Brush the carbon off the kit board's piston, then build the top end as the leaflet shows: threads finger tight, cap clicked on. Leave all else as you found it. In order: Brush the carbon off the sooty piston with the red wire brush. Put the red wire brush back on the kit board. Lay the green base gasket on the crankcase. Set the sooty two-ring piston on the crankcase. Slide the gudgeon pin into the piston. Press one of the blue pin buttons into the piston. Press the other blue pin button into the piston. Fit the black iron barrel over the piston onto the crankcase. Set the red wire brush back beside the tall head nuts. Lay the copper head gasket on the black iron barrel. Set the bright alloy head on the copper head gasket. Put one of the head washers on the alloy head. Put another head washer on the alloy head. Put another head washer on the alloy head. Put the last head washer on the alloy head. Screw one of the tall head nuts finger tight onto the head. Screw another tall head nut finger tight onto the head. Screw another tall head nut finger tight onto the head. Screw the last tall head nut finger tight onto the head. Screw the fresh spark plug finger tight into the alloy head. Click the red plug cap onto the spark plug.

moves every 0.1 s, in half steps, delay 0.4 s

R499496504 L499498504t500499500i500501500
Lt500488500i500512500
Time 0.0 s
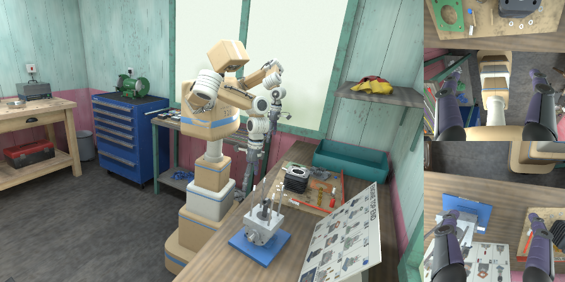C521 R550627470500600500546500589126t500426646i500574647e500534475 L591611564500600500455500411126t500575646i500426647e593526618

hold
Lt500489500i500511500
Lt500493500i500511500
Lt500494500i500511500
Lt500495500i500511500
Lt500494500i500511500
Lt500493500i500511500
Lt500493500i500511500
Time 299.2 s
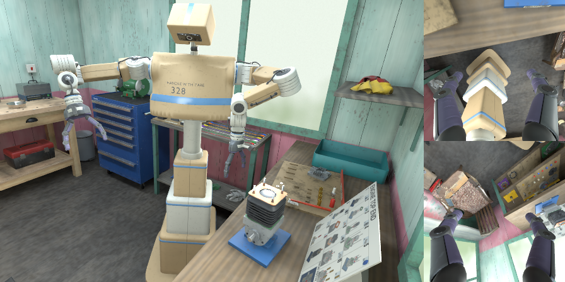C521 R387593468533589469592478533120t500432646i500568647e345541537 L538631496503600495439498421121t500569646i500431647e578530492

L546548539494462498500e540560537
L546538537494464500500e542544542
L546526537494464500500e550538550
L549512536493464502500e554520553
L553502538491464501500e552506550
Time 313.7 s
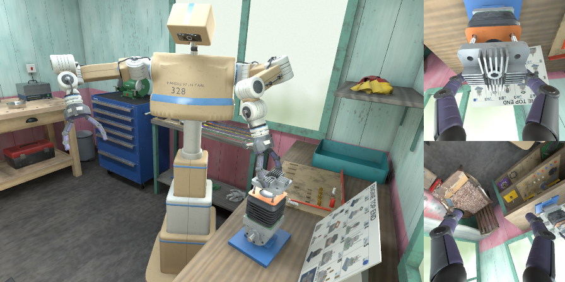C521 R387593468533589469592478533120t500432646i500568647e345541537 L559602432532590472565501576097t500558646i500444647e568518490

hold
L503500503
L503508503
L503514503500498500500
L503514503
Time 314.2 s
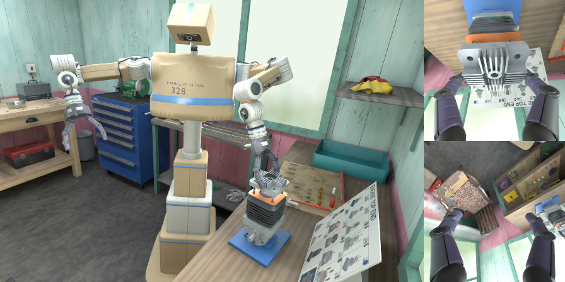C521 R387593468533589469592478533120t500432646i500568647e345541537 L558603433532590472565500576097t500558646i500444647e567519490

L503518503
L501520503
L501518504
L502512505
L503504503
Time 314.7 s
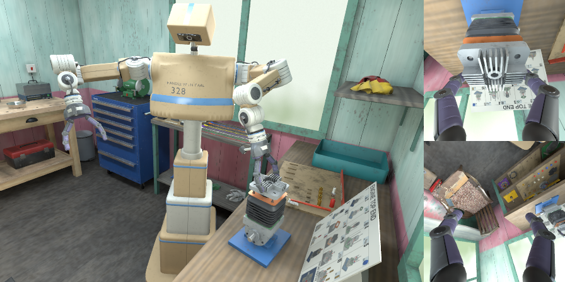C521 R387593468533589469592478533120t500432646i500568647e345541537 L559608432533590473564500577097t500558646i500444647e566521489

hold
hold
hold
L501500503t500487501i500520500
Lt500499500i500500501
Lt500502500i500498500
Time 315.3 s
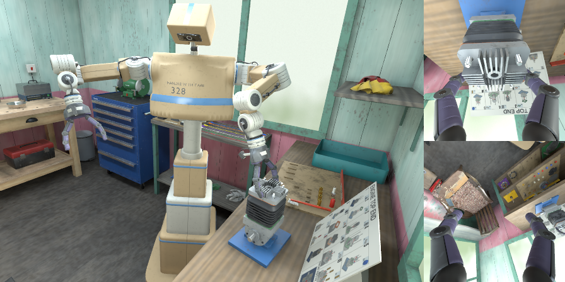C521 R387593468533589469592478533120t500432646i500568647e345541537 L559612432533590472564500577097t500558646i500444647e566525489

Lt500504500i500496500
Lt500506500i500495500
Li500494500
Lt500502500i500497500
Lt500499500
L502488505
L502472505e496482501
L503464503e497474503
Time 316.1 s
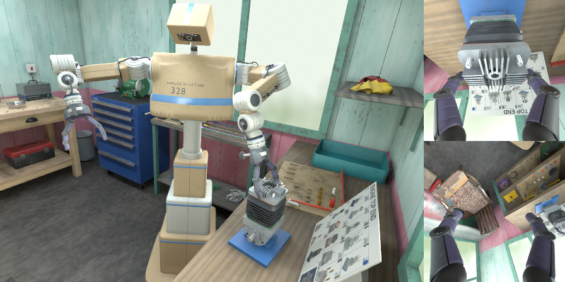C521 R387593468533589469592478533120t500432646i500568647e345541537 L559612432533590472564500576111t500565646i500438647e566525488

L503466503
L503474503
L503486503
hold
hold
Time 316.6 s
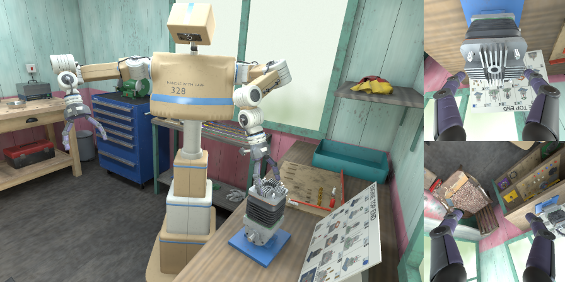C521 R387593468533589469592478533120t500432646i500568647e345541537 L559608432533590472565500576111t500564646i500437647e566521489

hold
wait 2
R503486503e502490494 L501488503e503510497
R503470503e502474494 L501472503e510508497
R503456503e502460494 L505458504e509496499
R503448503e502456494 L504450506e503482499
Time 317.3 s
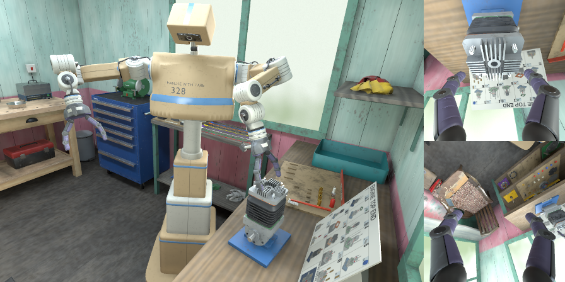C521 R387593468533589469592478533120t500432646i500568647e345541537 L559605432533590472564500576111t500564646i500437647e566519489

R503448503e503458492 L502450505e498468499
R501454504e503462492 L501454503e494462498
R501466503e504466495 L501468503e494466498
Re503480492 L502486505
L503496503
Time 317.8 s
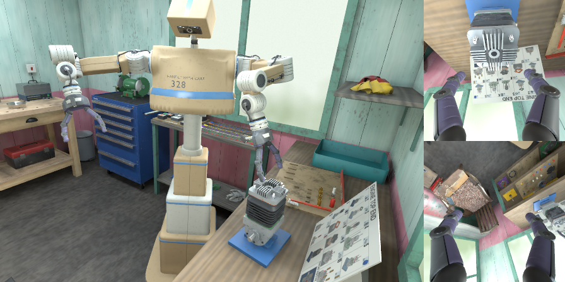C521 R388583468533589469592478533120t500432646i500568647e345533537 L559595432532591472565500576110t500564646i500437647e569518489

hold
hold
hold
hold
B505502497
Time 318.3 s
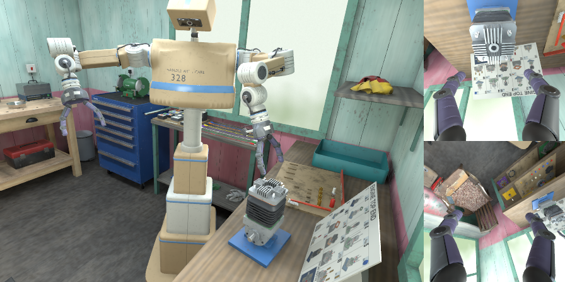C521 R387579468533589469592478533120t500432646i500568647e345525537 L559590432533590473564500576110t500564646i500437647e569512489

R503496503 B514504491
B523506485
R504498495 B528508482
B531510481
B530509481
B524507484
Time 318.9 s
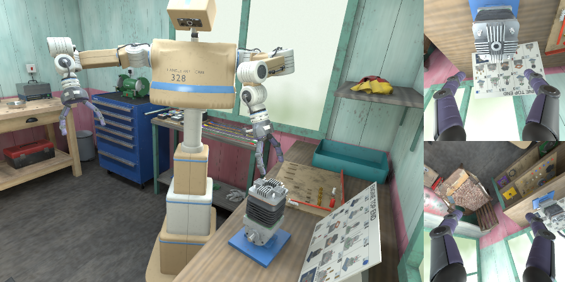C521 R387578467532589468592478532120t500432646i500568647e346525536 L558589430532590472565500576110t500564646i500437647e568511485

B516505490
B508502496
hold
hold
hold
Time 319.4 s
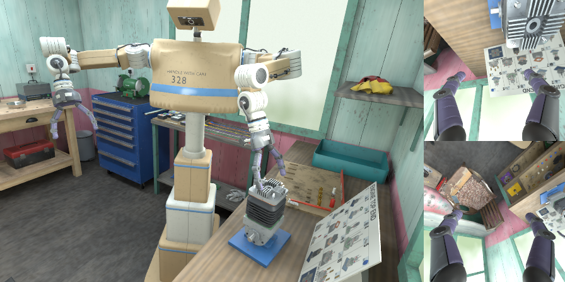C521 R385578457530589467594478526120t500432646i500568647e348525530 L553590409530591470570500572110t500564646i500437647e567511464

hold
hold
hold
hold
hold
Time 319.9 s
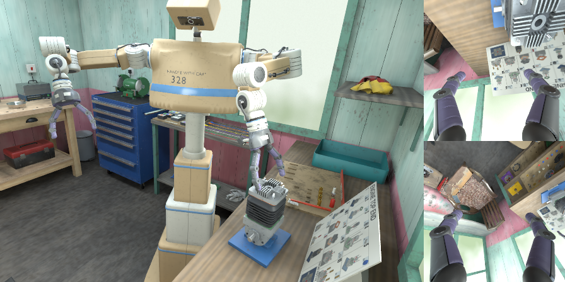C521 R384578457530589466594478525120t500432646i500568647e348525530 L551589407530590470571500571110t500564646i500437647e566511462

L523504512502502501500t500488500i500511499
L546512520504506501500e542490508
L566520530504510499500t500489500i500511500e555480513
L582524537506512500500t500495500i500512500e567480519
L590526544508512501500t500497500i500513500e577490527
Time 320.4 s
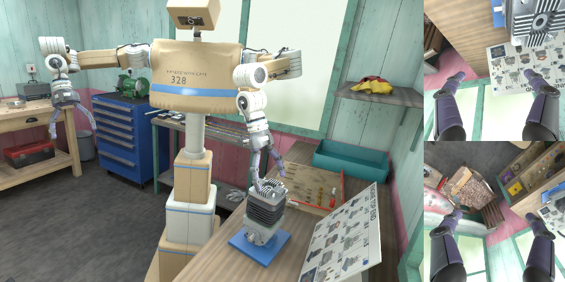C521 R384578456530589466594478525120t500432646i500568647e348525529 L551590406530590470571500571110t500564646i500437647e566511462

L592528547510512501500t500496500i500512500e578504532
L588528550510514501500t500494500i500512500e578508538
L586530558508514501500t500492500i500512500e580518545
L584532561508514501500t500491500i500512500
L583532565508514501500t500492500i500512500
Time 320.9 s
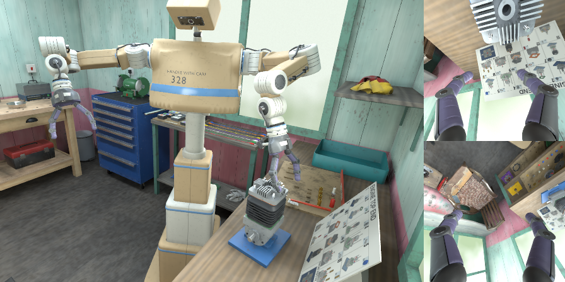C521 R384578456530589466594478525120t500432646i500568647e348525529 L569596414528592472577497564080t500551646i500454647e584508467

L578530568508514501500t500489500i500512500
L572532572508516501500t500488500i500512500
L568534577508516501500t500488500i500511500
L564532578508516501500t500488500i500505500
L557532579508516501500t500488500i500504500
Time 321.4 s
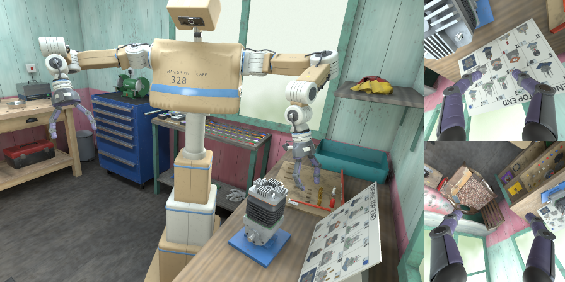C521 R384578456530589466594478525120t500432646i500568647e348525529 L592605429523594476585493553053t500540646i500471647e607512481

L553534584508516501500t500498499i500504499
L547534589508516501500t500493497i500515495
L542536591509516503500t500497499i500504499
L535536593509518503500t500488497i500512495
L532536596508518503500t500500502i500493503
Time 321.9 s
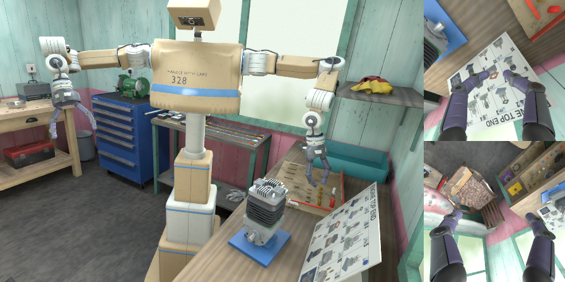C521 R384578457530589466594478525120t500432646i500568647e348525529 L610614450519596480592490538023t500522646i500483647e622517501

L523538597508518503500t500502501i500497501
L516538599508520503500t500503502i500491503e508494549
L510540599508520503500t500500501e504488537
L502540596508520503500e503488522
L493540597507520505500e504490508
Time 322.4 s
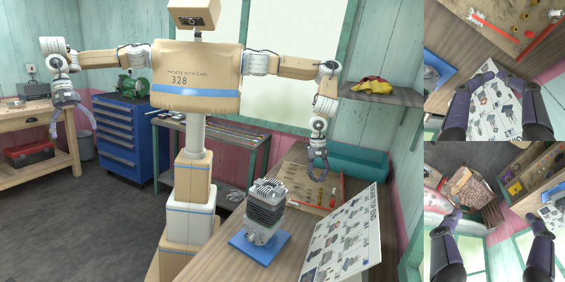C521 R384578456530589466594478525120t500432646i500568647e348526529 L621625474514598485597489523002t500513644i500494643e629521523

L489540598507520505500e502494494
L481542595507520505500e500508481
L473544594509520505500e499520474
L466544590509522505500
L460544583506522506500
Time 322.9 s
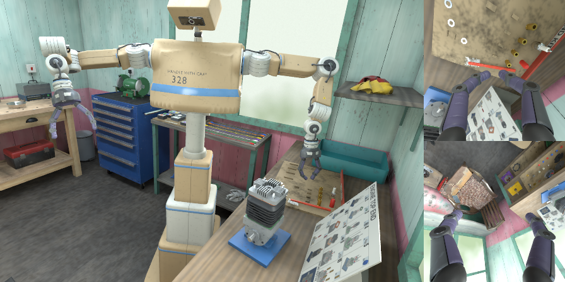C521 R384578457530589466594478525120t500432646i500568647e348525529 L623637501509599490600491503014t500516646i500485646e630518532

L456542576506520506500e490552480
L457538563505518504500e489554488
L464530549505514504500e490544492
L472520532503510503500e492532497
L485510518
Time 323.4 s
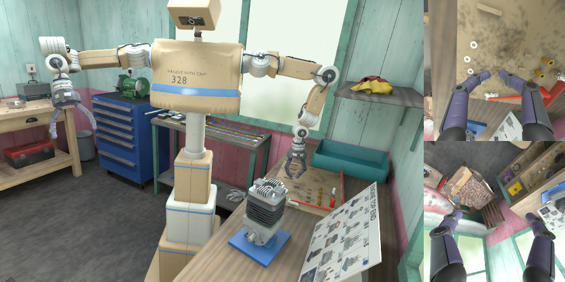C521 R384578456530589466594478525120t500432646i500568647e348525529 L615649525503600497598496482014t500516646i500485646e629525525

L495502507500502500500
hold
hold
hold
hold
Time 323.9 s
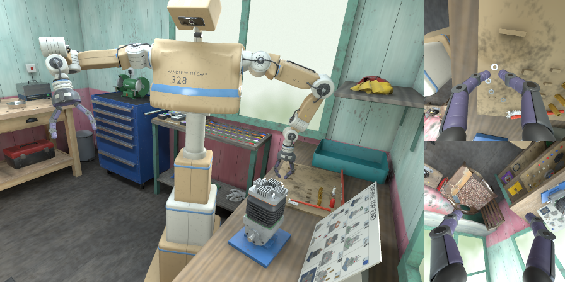C521 R384578457530589466594478525120t500432646i500568647e348526529 L607657537500600500596500471014t500516646i500485646e627535523

L500498500
L498498499
hold
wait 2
L500518500
L502534501
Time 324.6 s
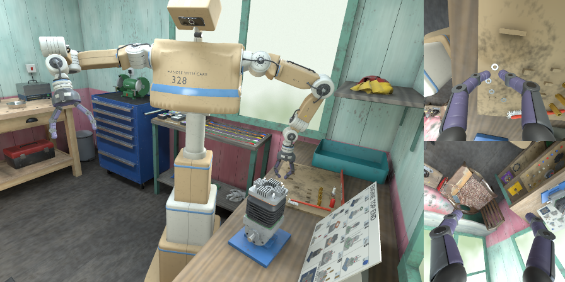C521 R384578457530589466594478525120t500432646i500568647e348526529 L607657536500600500596500471014t500516646i500485646e627535523

L502534501
L499526502
L499514502
hold
hold
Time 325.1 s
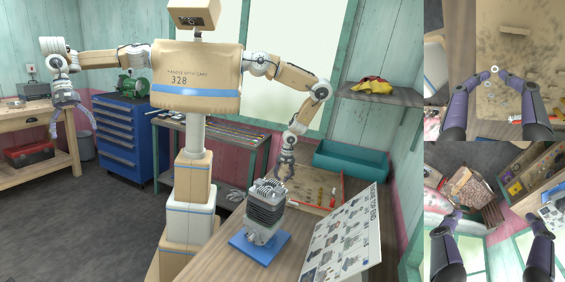C521 R384578457530589466594478525120t500432646i500568647e348526529 L607662536500600500596500471014t500516646i500485646e625539522

Lt500496500i500504500
hold
Lt500495500
Lt500495500i500504500
Lt500495500i500504500
Lt500495500i500504500
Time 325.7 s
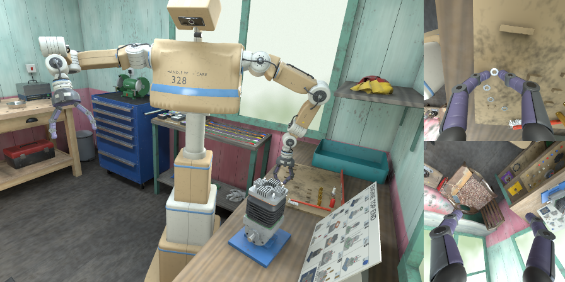C521 R384578457530589466594478525120t500432646i500568647e348526529 L607664536500600500596500471013t500515646i500485646e624542522

Lt500495500i500504500
Lt500496500i500504500
Lt500499499i500502499
Lt500496497i500507496
Lt500495497i500508496
